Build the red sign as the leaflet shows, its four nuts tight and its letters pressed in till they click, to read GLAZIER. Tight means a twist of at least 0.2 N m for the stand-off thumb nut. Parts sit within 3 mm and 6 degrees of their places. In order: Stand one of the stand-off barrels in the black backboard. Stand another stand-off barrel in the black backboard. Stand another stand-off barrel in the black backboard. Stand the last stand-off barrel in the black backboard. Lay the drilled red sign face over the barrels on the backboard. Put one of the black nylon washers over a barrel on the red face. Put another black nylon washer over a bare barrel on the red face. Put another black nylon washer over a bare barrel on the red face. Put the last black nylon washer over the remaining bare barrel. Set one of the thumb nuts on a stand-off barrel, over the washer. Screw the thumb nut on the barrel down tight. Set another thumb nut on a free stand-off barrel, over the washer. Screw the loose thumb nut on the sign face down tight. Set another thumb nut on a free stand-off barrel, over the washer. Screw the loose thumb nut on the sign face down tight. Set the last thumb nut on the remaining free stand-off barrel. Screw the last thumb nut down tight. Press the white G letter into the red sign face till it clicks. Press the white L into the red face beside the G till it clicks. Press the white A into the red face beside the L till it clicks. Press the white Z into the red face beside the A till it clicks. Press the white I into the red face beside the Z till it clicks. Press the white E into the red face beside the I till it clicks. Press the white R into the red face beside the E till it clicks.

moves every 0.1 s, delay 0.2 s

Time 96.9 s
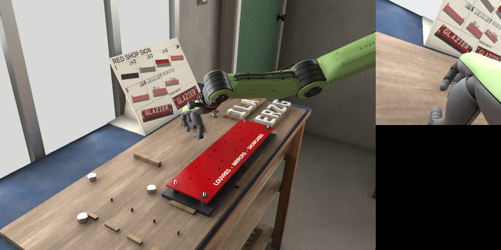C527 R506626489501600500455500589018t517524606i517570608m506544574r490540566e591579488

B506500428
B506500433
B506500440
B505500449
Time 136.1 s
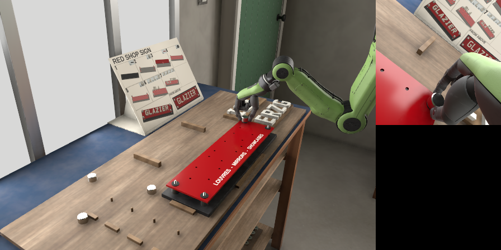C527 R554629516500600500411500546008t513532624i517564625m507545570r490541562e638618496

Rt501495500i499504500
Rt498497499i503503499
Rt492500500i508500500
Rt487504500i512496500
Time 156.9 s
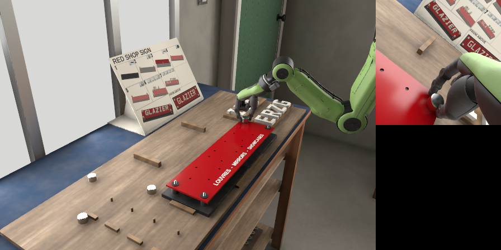C527 R554629516500600500411500546002t502536624i526560625m507545570r490541562e638618496

Rt512510497i494490496
Rt512512496
Ri496489496
Rt510513496
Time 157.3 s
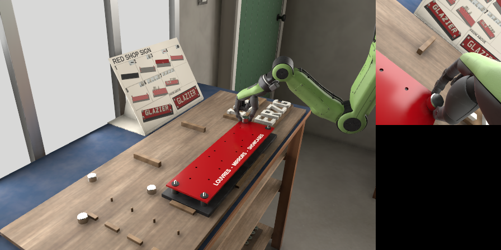C527 R554629516500600500411500546007t508532624i519563625m507545570r490541562e638618496

Rt504498500i499502500
Rt502496500i500505500
Rt500496500i501505500
Rt495499500i505502500
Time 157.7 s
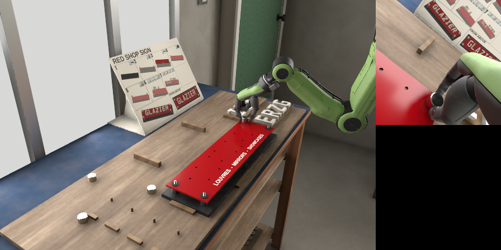C527 R554629516500600500411500546011t513530624i515565625m507545570r490541562e638618496

Rt489502500i511498500
Rt486506500i513494500
Rt491508499i510492499
Rt498509499i502492499
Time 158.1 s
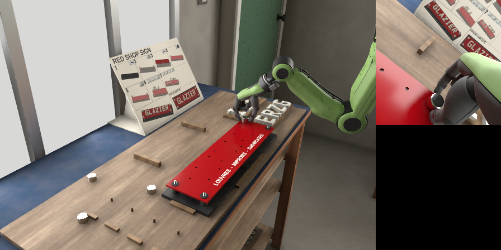C527 R554629516500600500411500546013t506528624i524567625m507545570r490541562e638618496

Rt506511499i496489498
Rt510512499i493488497
Rt511507499i495491497
Ri495491497
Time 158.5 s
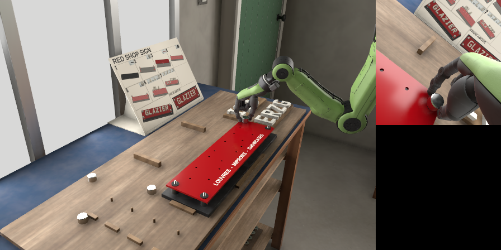C527 R554629516500600500411500546000t501537624i529559624m507545570r490541562e638618496

Rt511507498i495491496
Rt510508498i494491496
Rt511509497i494491496
Rt511510497i494490496
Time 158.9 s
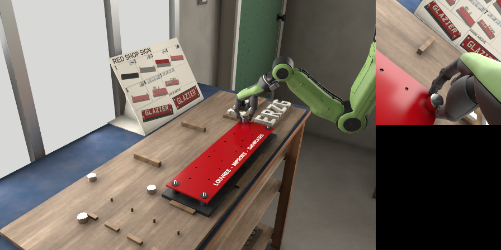C527 R554629516500600500411500546003t504535624i526560625m507545570r490541562e638618496

Rt511511496i495490496
Rt510512496i496489496
hold
Rt502500500i498501500
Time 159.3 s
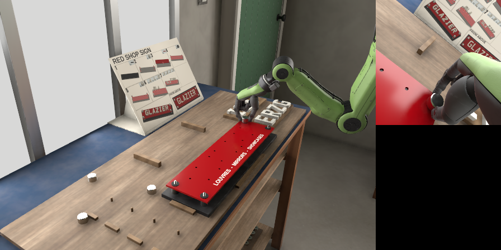C527 R554629516500600500411500546008t510531624i519563625m507545570r490541562e638618496

Rt501497499i500504500
Rt500496499i500505500
Rt497498500i504503500
Rt491501500i509500500
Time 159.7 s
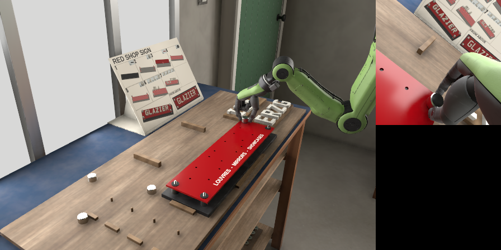C527 R554629516500600500411500546012t514529624i515566625m507545570r490541562e638618496

Rt487505500i513495500
Rt488507500i512493500
Rt494508500i505492499
Rt503510499i498490498
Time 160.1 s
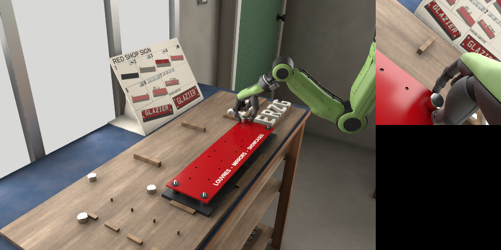C527 R554629516500600500411500546010t503530624i527565625m507545570r490541562e638618496

Rt509512499i493488497
Rt511508499
Rt511507499i495492497
hold
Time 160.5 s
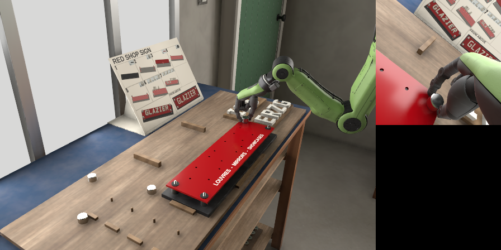C527 R554629516500600500411500546000t502537624i528558625m507545570r490541562e638618496

Rt511508498i495492496
Rt511509497i494492496
Rt512509497i494491496
Rt512510496i495490496
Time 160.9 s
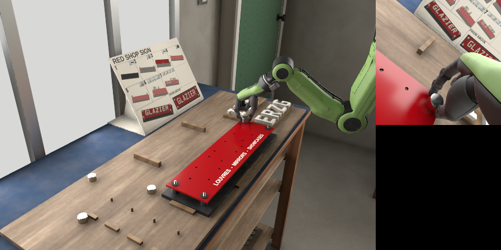C527 R554629516500600500411500546003t505534624i525561625m507545570r490541562e638618496

Ri496490496
Rt510513496i497489497
Rt504500500i496501500
Rt503498499i498503500
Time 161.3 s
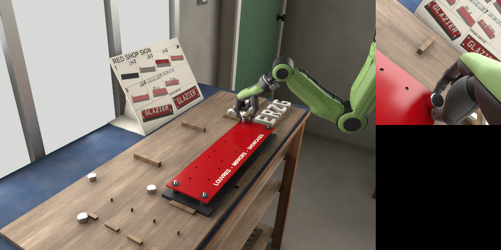C527 R554629516500600500411500546008t510531624i519563625m507545570r490541562e638618496

Rt501496500i499505500
Rt499497500i502504500
Rt493500500i507501500
Rt488504500i512497500
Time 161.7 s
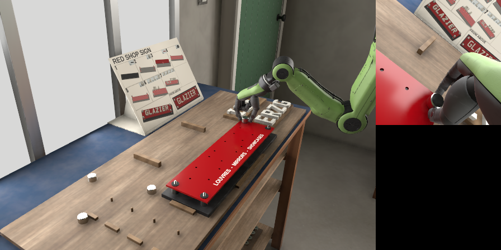C527 R554629516500600500411500546014t514527624i515567625m507545570r490541562e638618496

Rt487507500i513493500
Rt492508500i508493500
Rt500509499i501491498
Rt507512498i495489497
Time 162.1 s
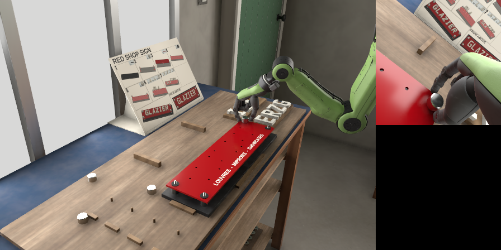C527 R554629516500600500411500546008t501531624i529564625m507545570r490541562e638618496

Rt510512498i493488496
Rt510507500i494492498
Rt510507499
Rt511507499i495492497
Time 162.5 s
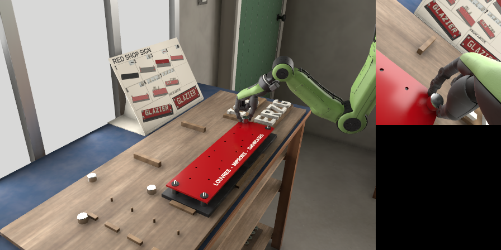C527 R554629516500600500411500546000t502537624i528559624m507545570r490541562e638618496

R500501500t511508497i495491496
Rt512509497i495491496
Rt512510496i495491496
Rt512511496i495490496
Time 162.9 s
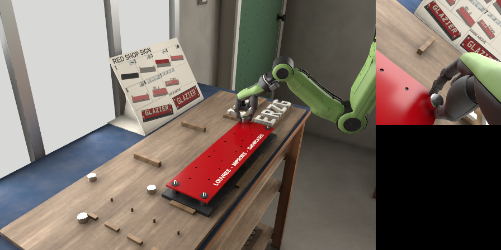C527 R554629516500600500411500546004t504534624i524561625m507545570r490541562e638618496

Ri495490496
Rt510514496
Rt504500500i498502500
Rt502497500i500505500
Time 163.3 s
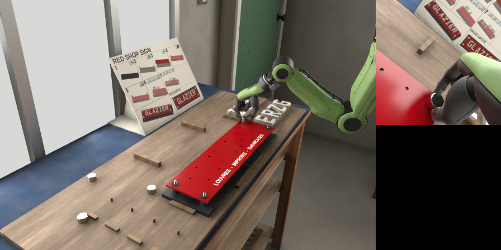C527 R554629516500600500411500546009t512530624i516563625m507545570r490541562e638618496

Rt501496500i501505500
Rt496498500i505503500
Rt490502499i510499500
Rt486506499i513494500
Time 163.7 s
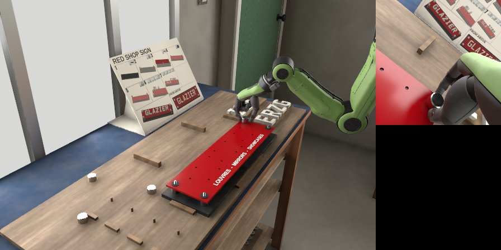C527 R554629516500600500411500546015t514527624i516568625m507545570r490541562e638618496

Rt488507500i510493500
Rt496508500i503492499
Rt505511499i497490498
Rt511513499i494488497
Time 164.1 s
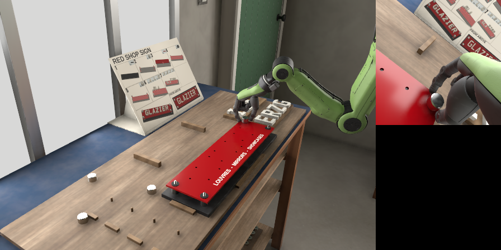C527 R554629516500600500411500546007t499532624i530563625m507545570r490541562e638618496

Rt511508500i494491498
Rt511507499i495491497
Ri495491497
Rt511507498i495491496
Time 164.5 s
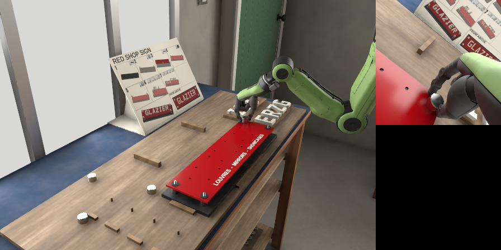C527 R554629516500600500411500546000t502537624i527559625m507545570r490541562e638618496

Rt512508497i495491496
Rt512509497i494491496
Rt512510496i495490496
Rt512511496i496489496
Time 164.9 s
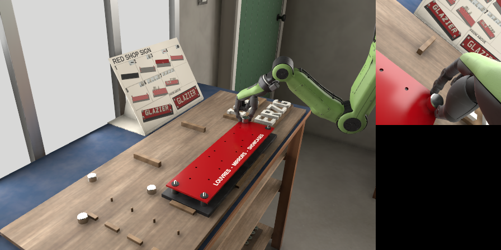C527 R554629516500600500411500546005t505534624i523562625m507545570r490541562e638618496

Ri498489496
Rt505499500i497501500
Rt504497500i499504500
Rt502496500i499505500
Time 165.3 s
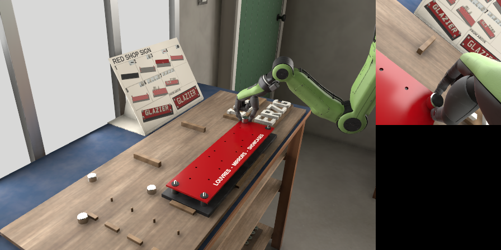C527 R554629516500600500411500546008t512531624i516564625m507545570r490541562e638618496

Rt499497500i503503500
Rt492500500i508500500
Rt487504500i512496500
Rt487507500i512493500
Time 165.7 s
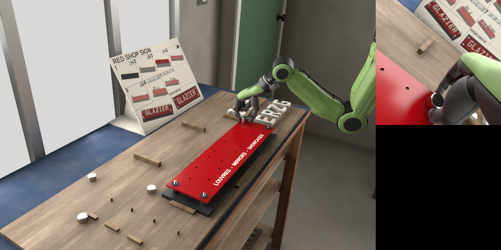C527 R554629516500600500411500546015t514527624i516569625m507545570r490541562e638618496

Rt493508499i506492499
Rt502510499i500491498
Rt509512499i495489497
Rt510512499i494488497
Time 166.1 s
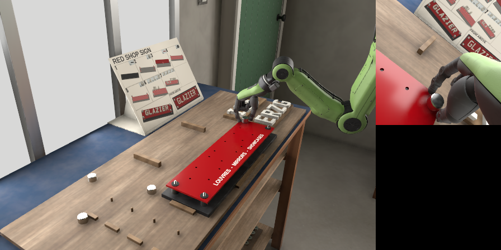C527 R554629516500600500411500546004t499534624i530561624m507545570r490541562e638618496

Rt510507500i494491498
Rt511507499
Rt511507498i494491496
Rt511508497i495491496
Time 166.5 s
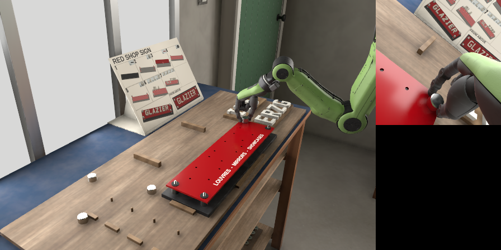C527 R554629516500600500411500546001t503536624i527560625m507545570r490541562e638618496

Rt511509496i494491495
Rt511511496i495490496
Rt510512496i495490496
Rt509513496
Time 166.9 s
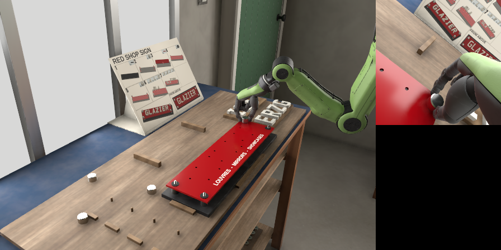C527 R554629516500600500411500546007t508532624i521563625m507545570r490541562e638618496

Rt508513496
Rt502499500i498502500
Rt501496500i499505500
Rt500496500i501505500
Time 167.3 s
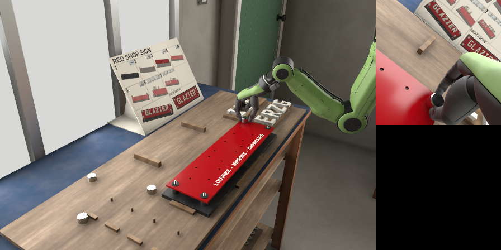C527 R554629516500600500411500546009t514531624i516564625m507545570r490541562e638618496

Rt495498499i506502500
Rt489502499i511498500
Rt486506500i513494500
Rt490508500i509493500
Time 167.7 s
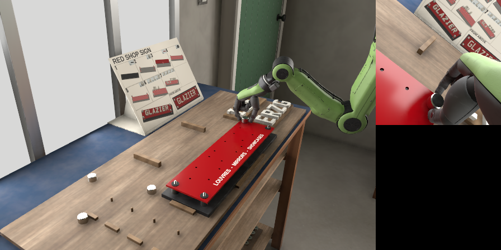C527 R554629516500600500411500546015t511527624i519568625m507545570r490541562e638618496

Rt498509500i502492499
Rt506511499i496489498
Rt510512498i493488496
Rt511507499i495491497
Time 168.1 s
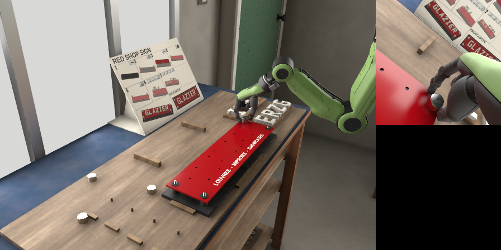C527 R554629516500600500411500546001t500536624i529560624m507545570r490541562e638618496

Ri495492497
Rt511507499
Rt511508498i495492497
Rt511509497i494492496
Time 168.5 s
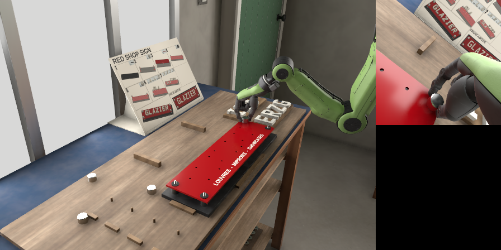C527 R554629516500600500411500546001t503536624i527559625m507545570r490541562e638618496

Rt512510497i494491496
Rt512511496i495490496
Ri496489496
Rt510513496
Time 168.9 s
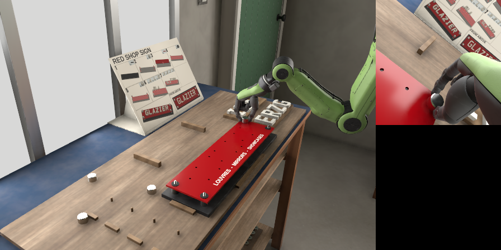C527 R554629516500600500411500546007t508532624i520563625m507545570r490541562e638618496

Rt504500500i498502500
Rt502497499i499505500
Rt501496499i500505500
Rt497498499i504503500
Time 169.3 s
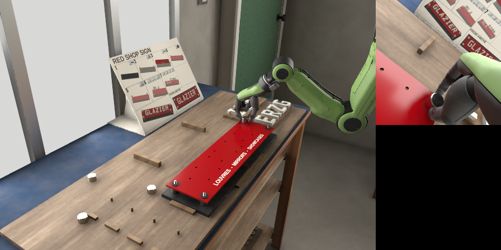C527 R554629516500600500411500546010t513530624i516564625m507545570r490541562e638618496

Rt491501500i509499500
Rt486505500i512495500
Rt487507500i511493500
Rt494508500i505493500
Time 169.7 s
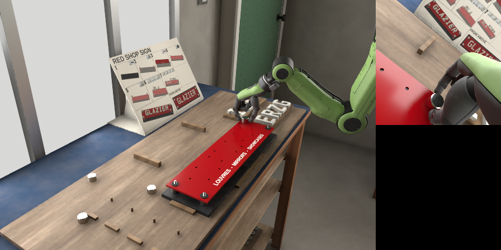C527 R554629516500600500411500546014t508528624i522568625m507545570r490541562e638618496

Rt503510499i498491498
Rt510513499i494488497
Rt512508499
hold
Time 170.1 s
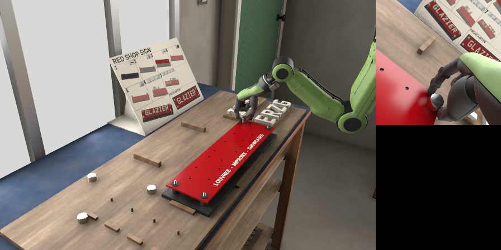C527 R554629516500600500411500546000t501537624i528559624m507545570r490541562e638618496

Ri495492497
Rt510507498i494492496
Rt511508498i494492496
Rt512509497i494491496
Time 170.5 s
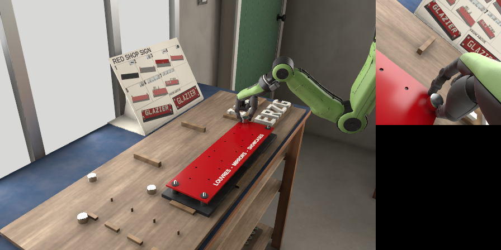C527 R554629516500600500411500546001t503536624i527559625m507545570r490541562e638618496

Rt512510496
Rt512512496i496490496
Rt511513496i497489496
Rt505500500i496501500
